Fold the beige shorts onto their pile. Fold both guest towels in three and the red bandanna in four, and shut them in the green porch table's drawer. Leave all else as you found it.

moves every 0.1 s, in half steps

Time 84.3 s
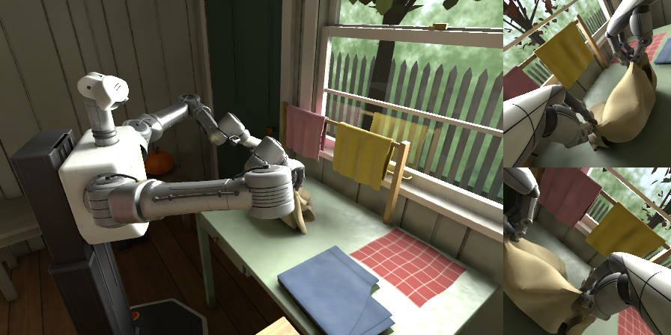C527 R532651502508600506577490563000t519551631i526563636m505561635r489556632e503588394 L507651543509600500401509494000t520442629i529435637m505453630r489448631e421602613

R448544488t503530482 L451544487t502476484
R465536492t503530482 L466536490501504498500t502476484
R480524493500500500500t503530482 L480524493500504500500t502476485
R484518494t503530482 L485518496t502476485
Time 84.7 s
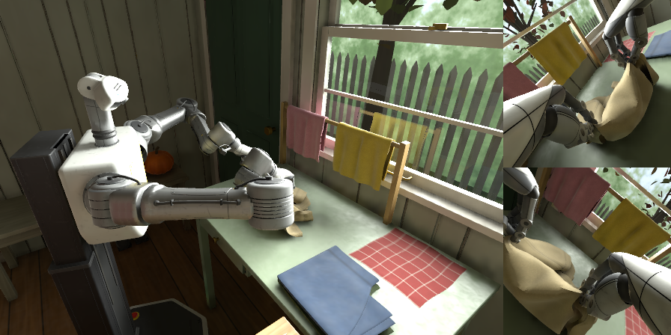C527 R523659500509599506577489562000t519551631i526563636m505561635r489556632e504595393 L497660541511599500401511498000t520442629i529435637m505453630r489448631e416607615

R484518494502498501500t503530482 L485516496500502500500t502476484
R484518494503498500500t503530482 L485516496t502476484
R484518494t503530482 L486518491500502497500t502476484e504482501
R485518496t503530482 L489518488500504497500t502476484e516426493
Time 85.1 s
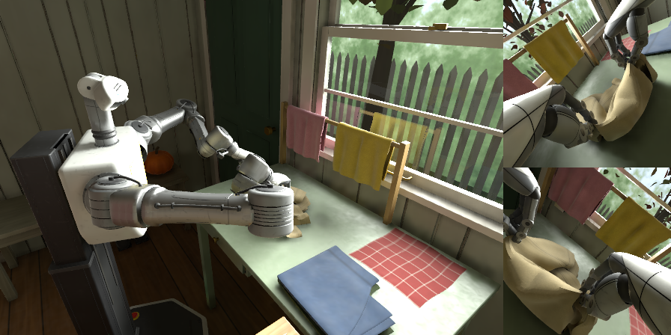C527 R519664500509599507577488563000t519551631i526563636m505561635r489556632e504599392 L495664540512599500401512499000t520442629i529435637m505453630r489448631e415608615

R481524495501500498500t503530482 L480524493t502476484e522390487
R466546490t503530482 L466544497498504499500t502476485e515418489
R455564488503500497500t503530482 L455560494500506497500t502476485e508490494
R452568489504500495500t503530482 L454568493500506497500t502476485e500540503
